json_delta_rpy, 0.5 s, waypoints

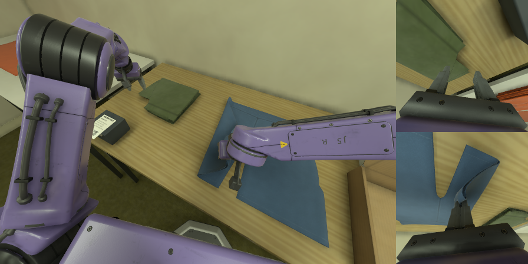R 392 -36 106, 41 9 -91, -21 98 0, 4. L 635 416 144, 33 10 -94, -30 95 0, 56. Base. Head 12 52. Camera 124 16 547, 60 13 -79, 21 -98 0

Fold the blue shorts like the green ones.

{"right": {"position": {"x": 1.0, "y": 14.5, "z": 0.0}, "rotation": {"roll": -0.1, "pitch": 0.0, "yaw": 1.9}, "grip": 0.03}, "left": {"position": {"x": 6.0, "y": -9.0, "z": 0.0}, "rotation": {"roll": 0.0, "pitch": 0.2, "yaw": -0.2}}, "base": {"forward": 0.0, "left": 0.0, "turn_left": -2.3}, "head": {"pan": -0.1, "tilt": 0.0}}
